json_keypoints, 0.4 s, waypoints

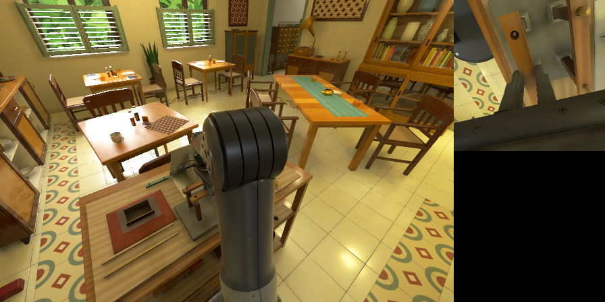R 432 -120 188, 0 0 -100, 100 0 0, 19. Base. Camera 11 101 719, 65 -48 -59, -59 -80 0
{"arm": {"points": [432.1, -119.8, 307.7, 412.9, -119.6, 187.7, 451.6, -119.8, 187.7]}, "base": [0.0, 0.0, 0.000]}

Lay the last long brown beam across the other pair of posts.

{"arm": {"points": [430.3, -121.0, 279.3, 420.3, -120.7, 159.3, 440.3, -120.8, 159.3]}, "base": [0.0, -0.2, 0.000]}
